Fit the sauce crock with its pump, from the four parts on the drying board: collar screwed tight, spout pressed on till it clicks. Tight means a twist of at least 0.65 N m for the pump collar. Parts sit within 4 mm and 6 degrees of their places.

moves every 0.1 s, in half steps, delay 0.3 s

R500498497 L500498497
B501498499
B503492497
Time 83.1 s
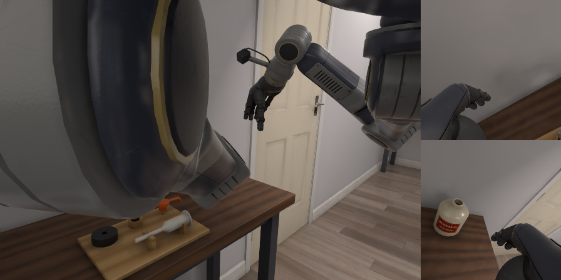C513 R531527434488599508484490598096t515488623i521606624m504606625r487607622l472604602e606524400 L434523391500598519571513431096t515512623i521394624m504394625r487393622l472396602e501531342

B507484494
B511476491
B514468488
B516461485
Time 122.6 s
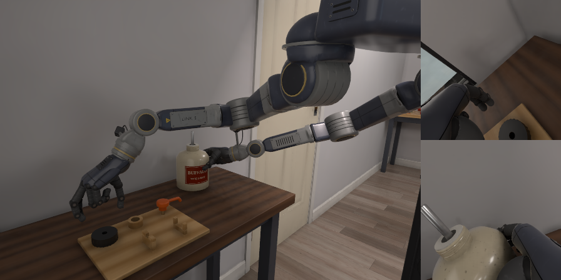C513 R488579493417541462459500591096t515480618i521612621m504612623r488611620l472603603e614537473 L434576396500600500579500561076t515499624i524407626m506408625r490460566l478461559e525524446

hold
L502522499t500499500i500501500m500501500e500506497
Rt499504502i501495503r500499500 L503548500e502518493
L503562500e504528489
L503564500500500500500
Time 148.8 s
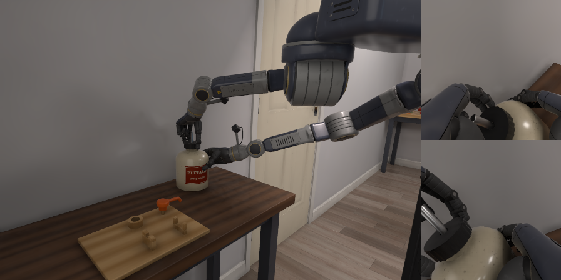C513 R488579493417541462459501591096t515480619i522613621m504612623r488610620l472603603e614537473 L483558490501600500559500419070t515496624i524411626m506410626r490460566l479461560e570495454

L500500500498428501500e510546494
L500498500500424500500e495558497
L500498500500422500500e476570499
L500500497500414500500
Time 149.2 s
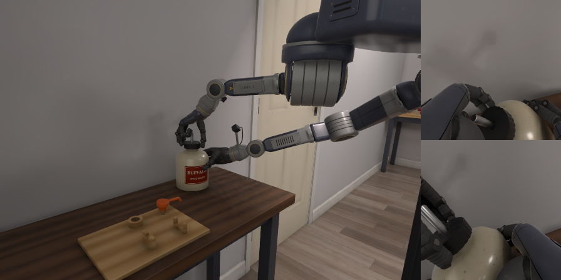C513 R488579493417541462459500591096t515480619i521613621m504612623r488610620l472603603e614537473 L483558491501600500593499462070t515496624i524411626m506410626r490460566l479461560e579500451

L500502497500404500500
L500500500500398500500
L500500497499398498500t500498500i500502500m500502500e388462526
L499498496500410497500t500495500i500504500m500505500
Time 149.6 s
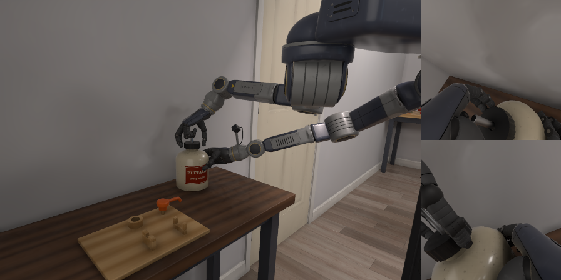C513 R488579493417541462459500591096t515480619i521613621m504612623r488610620l472603603e614537473 L483558491500600500598500521070t515496624i524411626m506410626r490460566l479461560e574512451

L500496500502430499500i500504500
L502498499502458499500t500495500i500505500m500505500
Lt500496500i500505500m500505500
L502496499503500497500t500501500i500505500m500505500
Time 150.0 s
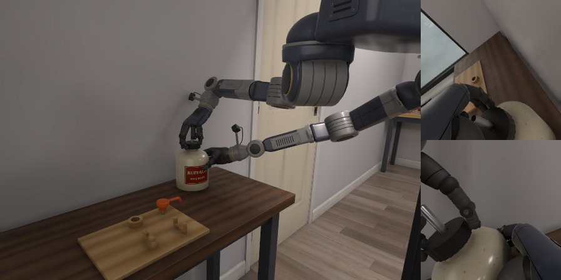C513 R488579493417541462459500591096t515480619i522612621m504612623r488610620l472603603e614537473 L483558491499600500558501581066t515494624i524413626m506412626r490460566l479461560e554507455

Li500505500m500506500
Lt501500500i499500500m500501500
Rt500504501 L502498499500500500500t501494500i499502500m500502499r500500499
L503500500500518500500t501489500i499504500m500504499r500500497l500500497
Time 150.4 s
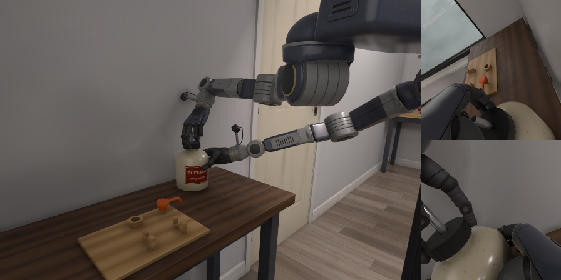C513 R488579493417541462459500591096t515480619i522613621m504612623r488610620l472603603e614537473 L483558491500600500543500590057t514491624i524418626m506419626r490460566l479461560e546506456

L502500499500546500500t501489499i500505499m500505498l501500497e560512499
L503500497500572500500t500490499i500506499m500506498r500500497
L503500497500592500500r500500497l501499498e605522485
L503498500501600502500l500500498
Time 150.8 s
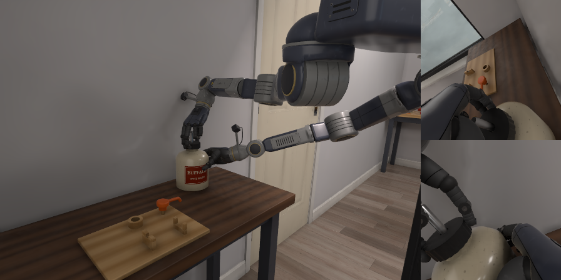C513 R488579493417541462459500591096t516480619i522613621m504612623r488610620l472603603e614537473 L483558491500600500548500588055t515490624i523419626m506419626r490460565l479461559e549506456

L504498499501602502500r500500497l500500498
L503498497501596502500r500500497l500500498e561490483
L503498497501588502500
L503498497500582503500t498491500r500499497l500499498e516458500
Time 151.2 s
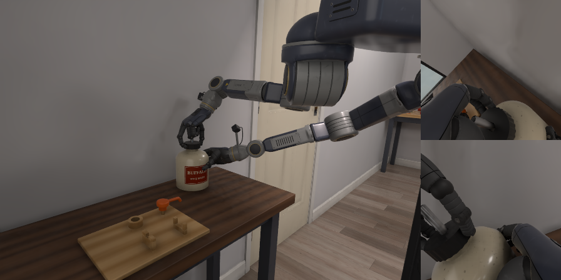C513 R488579493417541462459500591096t516480619i522613621m504612623r488610620l472603603e614537473 L483558491501600500591499542054t516489624i524419625m506420625r490460561l479460555e570510453

L503498497501578502500
L503498497500574500500e484466509
L503500497500574500500t497492499m501507499r499499499l500499499
L503500497503578500500
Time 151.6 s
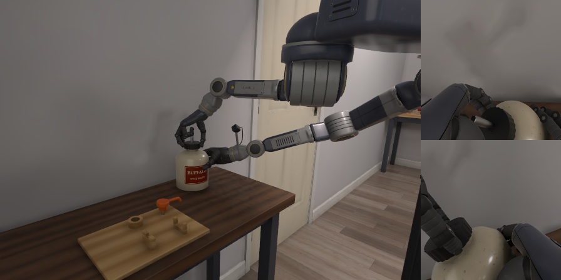C513 R488579493417541462459500591096t516480619i522613621m504612623r488610620l472603603e614537473 L483558491501600500597499476054t516489624i524419625m506419625r490459558l479460553e579505450

L503500497503582500500
L503500497502590499500r500498499e423490518
L503500497502598499500
L500500497502602499500e397500511
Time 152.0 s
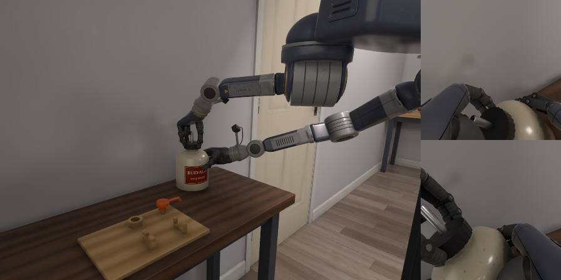C513 R488579493417541462458500591096t516480619i522613621m504612623r488610620l472603603e614537473 L483558491500600500569500427054t515488624i524418625m506419625r490458556l478459552e574498453

L500498497502604499500
L502498496502604499500t500491500e394508495
L502500496502604499500
L502500496500604497500
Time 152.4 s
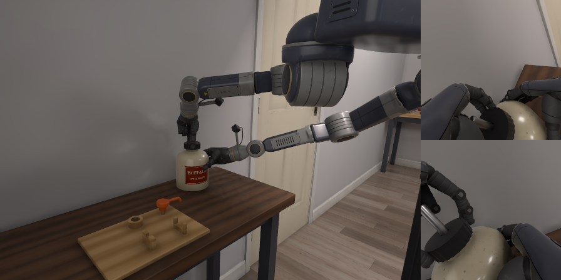C513 R488579493417541462458500591096t516480619i522613621m504612623r488610620l472603603e614538473 L483559491500600499505500400055t514489624i524419625m506419625r490457556l478458551e556498456

L502500496500600497500e407514476
L502500496500586497500
L500498494500570497500
L500500494502540499500
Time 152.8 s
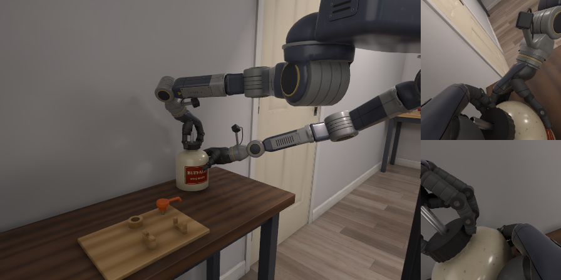C513 R488579493417541462459500591096t516480619i522613621m504612623r488610620l472603603e614537473 L483559491499600500433499426055t514489625i524419625m506420625r490457556l478458551e535501454

L502500496500514500500
hold
hold
Lt500492500i499505500m500505500
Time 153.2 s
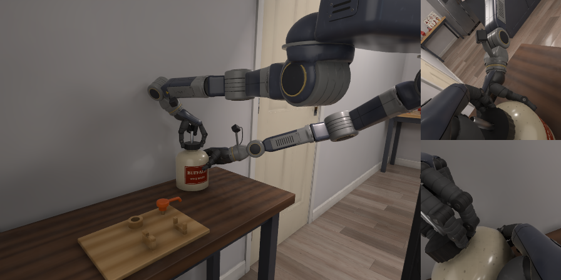C513 R488579493417541462458500591096t516480619i522613621m504612623r488610620l472603603e614537473 L483559491500600500405500468054t514489625i524419625m506419625r490457556l478458551e523502450

L500498497502502499500t500497500i500502500m500502500
Lt500501500i500499500m500499500
L502500496500502500500t500502500i500498500m500498500
L502500496500500500500t500504500i500497500m500497500
Ri499495501 L503498497500494500500t500505500i500497500m500497500
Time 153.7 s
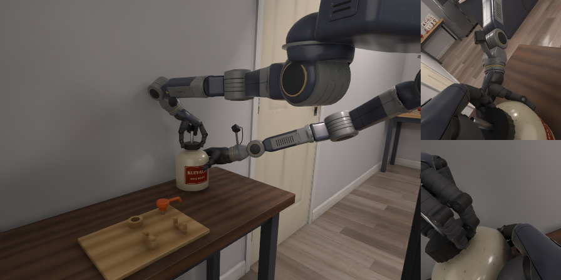C513 R488579493417541462458500591096t516480619i522613621m504612623r488610620l472603603e614537473 L483559491500600500405500469055t514489625i524419625m506419626r490457556l478458551e522502450

L503498497500472500500i500495500m500494500r500501502l500501503
L504498499500448500500r500502506e540492516
L504498499500424500500m500497500r500502504l501503504
L504496499500406500500r500502506l501502503e576486522
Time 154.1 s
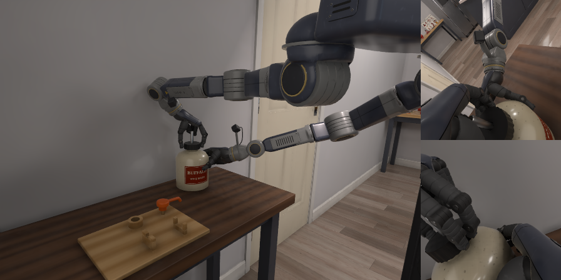C513 R488579493417541462458500591096t516480619i521612621m504612623r488610620l472603603e614537473 L483559491500600500405500468062t514493625i524415625m506415626r490457556l478458551e522502450

L504496499500398500500r500501505l501501503
L504498499498398501500e591488515
L502498499498398501500r500500502l500500502
L502498499500398500500t501500500r500500501l500500502e597492500
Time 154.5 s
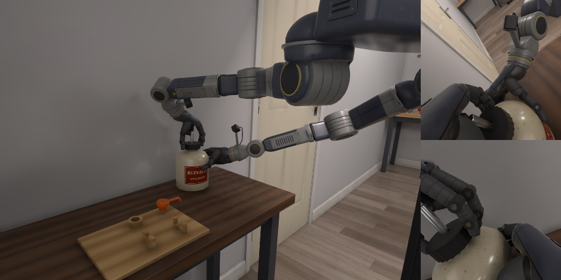C513 R488579493417541462458500591096t515480619i521612620m504612623r488610620l472603603e614536474 L483559491501600500436501423069t514495625i524412625m506411626r490459561l479461556e535500454

L502498499498398501500r500500501
L503498497498400501500e593502487
L502496499498410501500e578496484
L503496500498420501500e558492482
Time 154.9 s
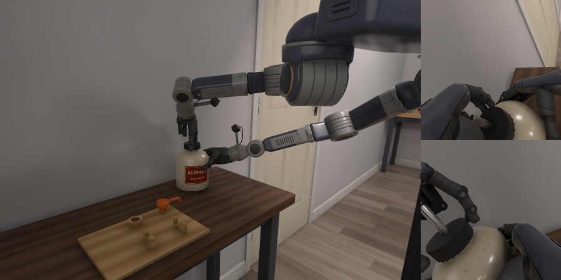C513 R488579493417541462458500591096t515481619i521613620m504612623r488610620l472603603e614537473 L483559491501600500509500400069t515495625i524412625m506411626r490460565l479461558e556498456

L501498502500424503500
L501498502500428503500
L501498502498430501500
L502498499497428500500
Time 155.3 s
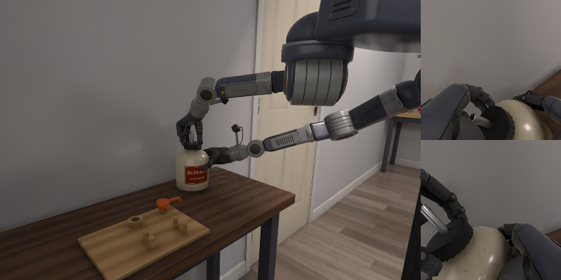C513 R488579493417541462458500591096t515481619i521613620m504612623r488610620l472603603e614536474 L483559490502600500571499429069t515495625i524412625m506411626r490460566l479461559e573496453

L502498499500424500500
Ri501494503m499497500 L502498499500420500500e470564502
L502500499500412500500
L500502497500402500500
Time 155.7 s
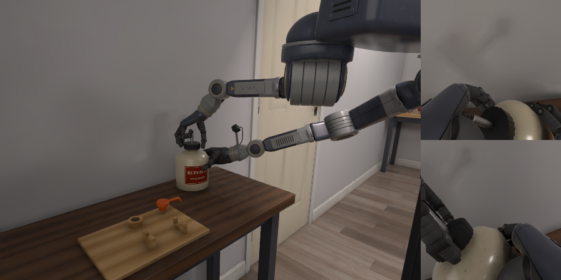C513 R488579493417541462458500591096t515481619i521613620m504612623r488610620l472603603e614536473 L483559491501600500597499476069t515495625i524412625m506411626r490460566l479461559e579504450

L499498498500398500500e404484526
L499498498500398497500t500499500i499503500m500502500e387458524
L500498497500410497500t500496500i499505500m500505500
L502496499502428499500i500505500
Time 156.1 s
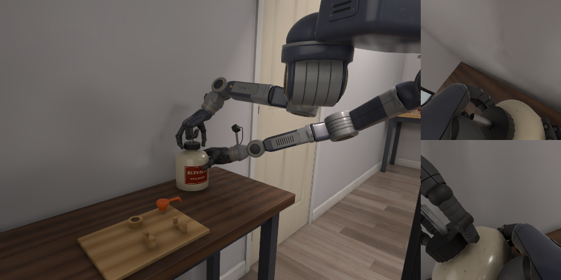C513 R488579493417541462458500591096t515481619i521613621m503612622r488610620l472603603e614537473 L483559491500600500591500541069t515495625i524412625m506411626r490460566l479461559e570513452

L502496499502458499500t500496500i500505500m500505500
Lt500497500i500505500m500505500
Lt500497500i500505500m500505500
Lt500501500i501500500m500506500
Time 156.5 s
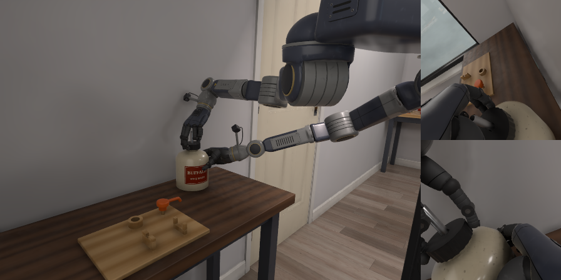C513 R488579493417541462458500591096t516480619i522612621m503611622r488610620l472603603e614537473 L483559491499600500546501589062t515492625i524416625m506415626r490460566l479461559e548507455

Rt498504502i499495502m501499501 Lt500499500i500501500m500501500
Lt500494500i499503500m500502499r500500499l500500499
L503500500500520500500t500489499i499506499m500505498r500500497l501500497
L502500499500546500500e562514500
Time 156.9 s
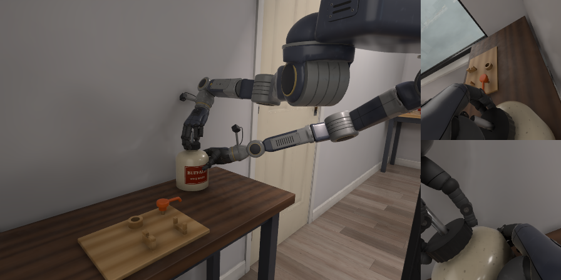C513 R488579493417541462459500591096t516480619i522612621m503611622r488610620l472603603e614537473 L483559491500600500540500592057t515491625i524419625m506419626r490460566l479461559e545506455

L503500497502574499500i500507500m500507499r500500497l501499497
L504500499500594500500r500500497l501499497e611524485
L504498499501604502500m500506499
L504500499501606502500r500500497l500500498
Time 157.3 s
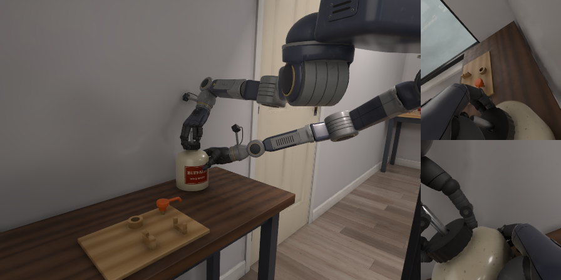C513 R488579493417541462458501591096t515480619i521613621m504612623r488610620l472603603e614537473 L483559491500600500555500584055t515489624i524419625m506419625r490460564l479461557e552507455

L504500499501598502500e561492483
L504500499501588502500r500499497l500500498
L503500497501582502500e520460499
L503500497501576502500
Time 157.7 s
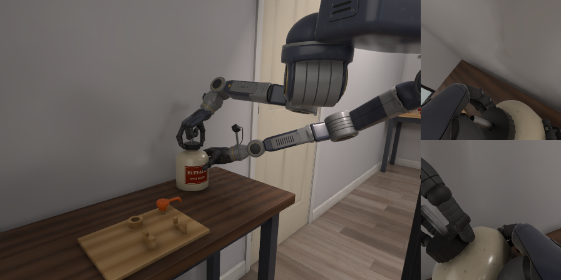C513 R488579493417541462458501591096t515481619i521613621m504612623r488610620l472603603e614537473 L483559491501600500597499525055t516489624i524419626m506420625r490460560l479460554e573512451

Rt500503500m500498500 L503500497500574500500t498491499r499499498l500499499e488470507
L503500497500574500500
L503500497500578500500
L503500497500580500500m501506499r500498499l500499500
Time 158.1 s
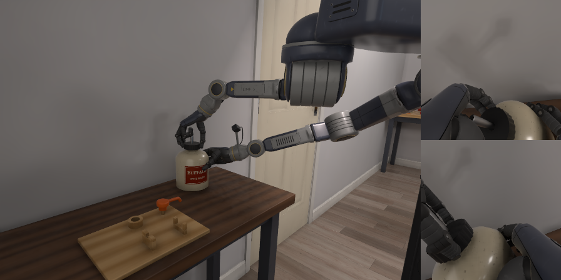C513 R488579493417541462458501591096t515481619i521613621m504612623r488610620l472603603e614537473 L483559491500600501593500464055t516489624i524419626m506419625r490459558l479460552e579504451

L503500497500588500500e426488518
L503500497502600499500
L502500496502606499500e394498514
L502500496502606499500
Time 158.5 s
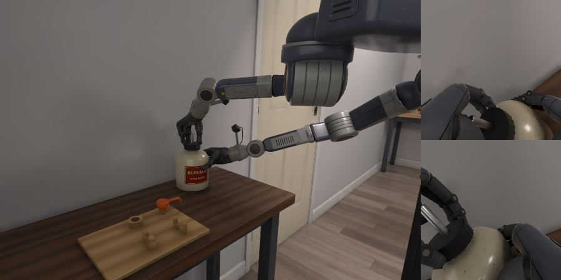C513 R488579493417541462458500591096t515480618i521613621m504611623r488610620l472603603e614537473 L483559491500600500559500419055t515489624i524419626m506419625r490458556l478459551e571501453

L502500496502592499500e402506499
L502500496500576497500
L502500496499548498500
Lt501491500i499506499
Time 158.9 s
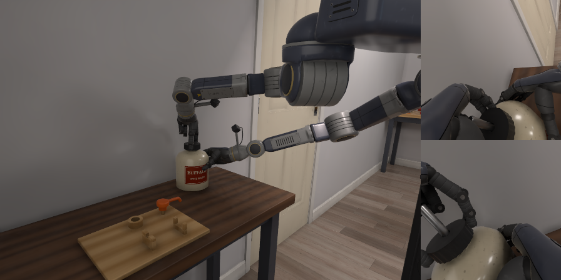C513 R488579493417541462459500591096t516480618i521612621m504611623r488610620l472603603e614537473 L483559491500600500486500401055t514489624i524419626m506419625r490457556l478459551e551500456

L502498496500504500500
hold
Rt498505502i500495502 Lt501490499m500506499
Rt498516505i500489504m500495501r500499500 Lt501477497i499512499m500512498r500501501l501500501
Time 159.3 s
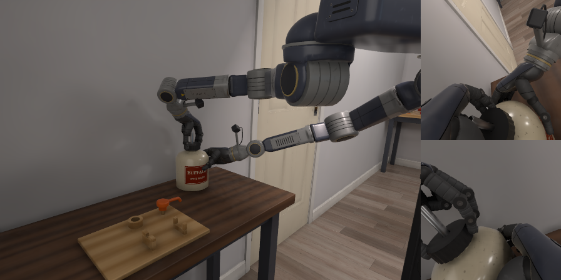C513 R488579493417541462459500591096t516480618i521612621m504611623r488610620l472603603e614537473 L483559491500600500451500413055t515489624i524419626m506419625r490457556l478459551e540501455

Rt499531506i500481505m500490502r500497501 L502500496500502500500t502463491i499520496m500519495
Rt500542505i500475506m500487502r500496501 Lt503458489i498523496m500522494
Rm500486502 L503500497500502500500t504457487i498524495m500523493r500500499
Rt499540504i499474506r500496501 Ll500500499
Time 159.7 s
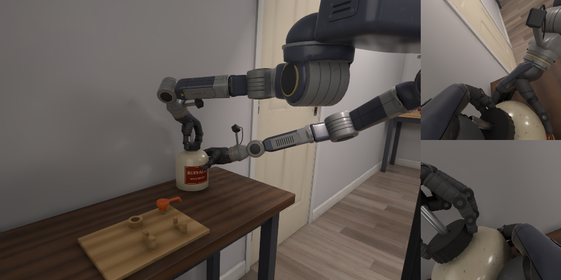C513 R488579493417541462458500591096t515481620i521612621m504611623r488609620l472603603e614537473 L483559491500600500451500413054t515488624i524419625m506420625r490457557l478459552e540501455

Rr500497501 Lr500499499
L503500497499498498500
hold
L503500497500506500500
Rt498537503i500474506r501496501 L505500496502516499500
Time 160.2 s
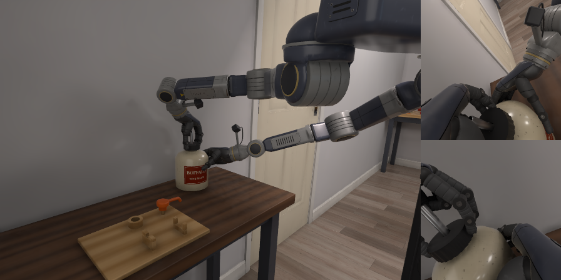C513 R488579493417541462458501591096t516483621i521612621m504611623r487608620l472603603e614537473 L483559491500600500450500414052t515488624i525420625m506420625r490457556l478459551e540501455

Rt498536503i500475506 L505500496500526497500
Rt498534503 L505500496499534498500
L506500498500538500500e465500493
Rt497533503i500476506m500486502 L506500498500538500500
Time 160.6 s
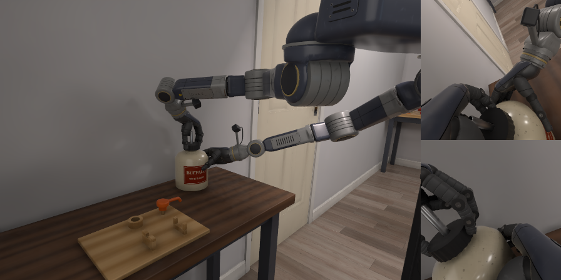C513 R488579493417541461458501591096t516483621i521612621m504612623r488608620l472603603e614537473 L483559491500600501444500417052t515488624i525420625m506420625r490457556l478459551e538502455

L506500495499540498500
Rt496532503r500497501 L506500495500542497500
L508500494500542497500t496457487m501521494
Rt496531504i500477506 L508500494499542498500
